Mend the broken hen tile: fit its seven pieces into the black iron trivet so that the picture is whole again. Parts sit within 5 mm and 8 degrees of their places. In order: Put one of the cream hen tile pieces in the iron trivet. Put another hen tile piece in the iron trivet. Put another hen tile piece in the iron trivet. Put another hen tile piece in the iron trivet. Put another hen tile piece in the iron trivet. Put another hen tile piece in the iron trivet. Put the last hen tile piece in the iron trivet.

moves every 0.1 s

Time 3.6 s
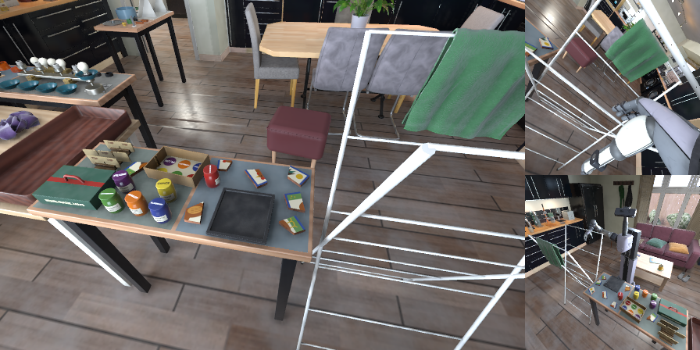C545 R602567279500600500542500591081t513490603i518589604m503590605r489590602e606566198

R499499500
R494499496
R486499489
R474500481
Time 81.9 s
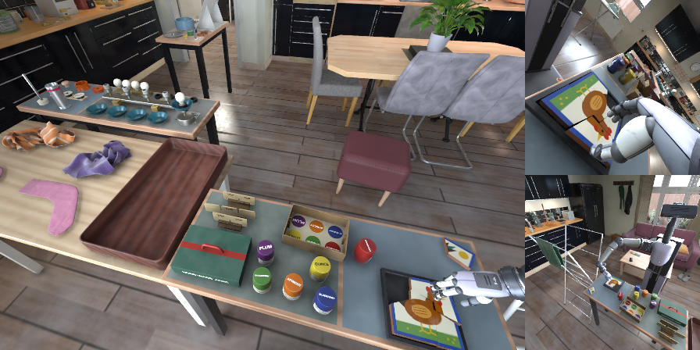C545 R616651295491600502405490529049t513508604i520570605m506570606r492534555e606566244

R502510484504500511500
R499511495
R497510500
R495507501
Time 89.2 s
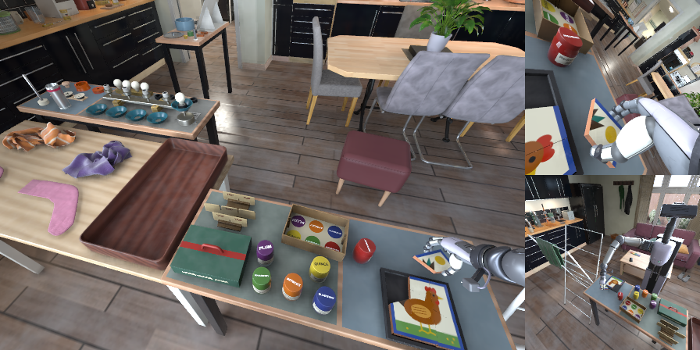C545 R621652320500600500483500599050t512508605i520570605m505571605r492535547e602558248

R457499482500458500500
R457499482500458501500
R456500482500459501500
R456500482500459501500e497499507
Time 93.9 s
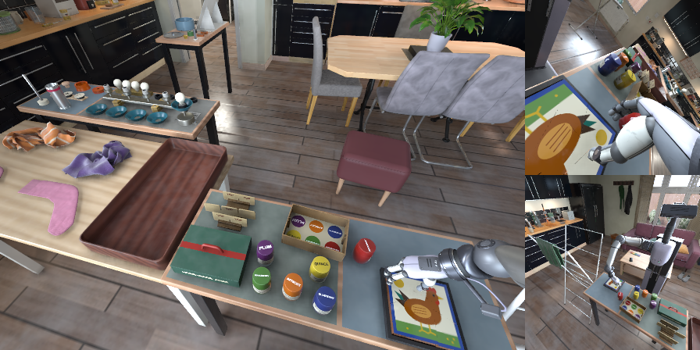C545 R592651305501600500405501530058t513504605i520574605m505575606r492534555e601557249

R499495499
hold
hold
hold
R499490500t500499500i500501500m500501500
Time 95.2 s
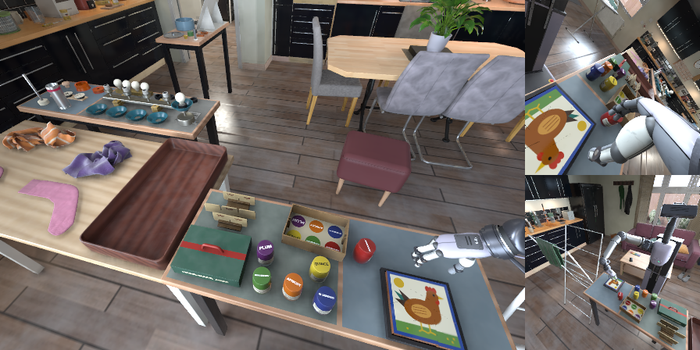C545 R603630308500600500405500531059t513504605i520575605m505576605r492534555e601549245

R521502507
R511502504
hold
hold
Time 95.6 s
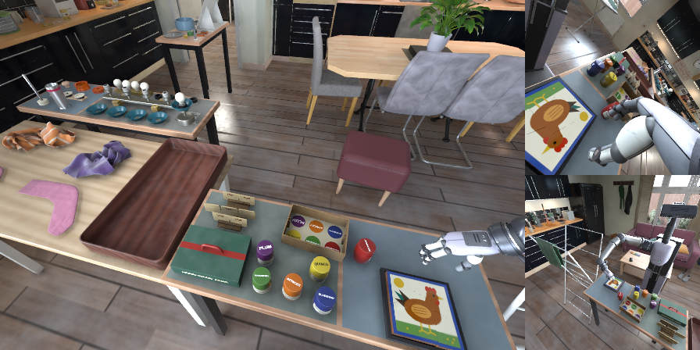C545 R607631310500600500405500530059t513504605i520575605m505576605r492534555e601553248

R499499499500500499500
hold
hold
hold
hold
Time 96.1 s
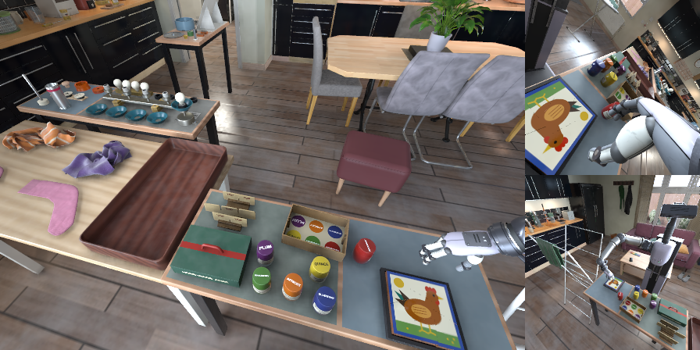C545 R608631310500600500405500530059t513504605i520575605m505576605r492534555e601553248

hold
hold
R499499500
hold
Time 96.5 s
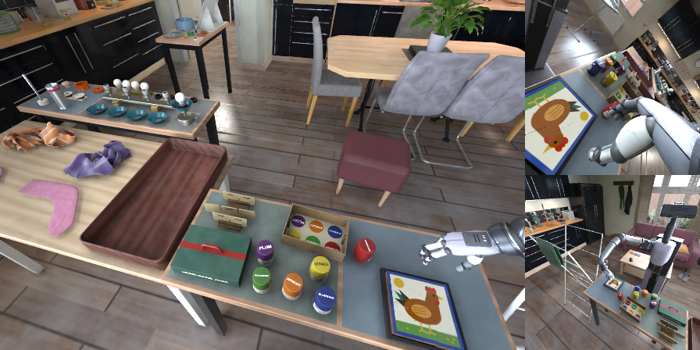C545 R608631310500600500405500530059t513504605i520575605m505576605r492534555e601553248

hold
hold
hold
hold
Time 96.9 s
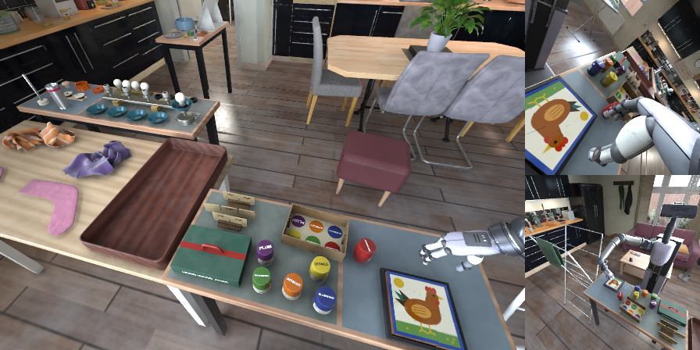C545 R608631310500600500405500530059t513504605i520575605m505576605r492534555e601553248

done
